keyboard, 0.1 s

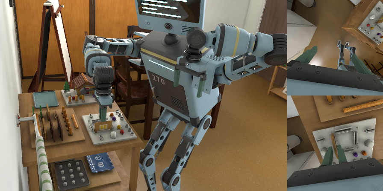R -130 654 1096, -1 100 0, -41 0 91, 17. L 214 451 1028, 0 100 0, -68 0 73, 110. Base. Camera 740, 4 43 90, 100 -8 0

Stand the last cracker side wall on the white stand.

R> a14 r13 w5 q5
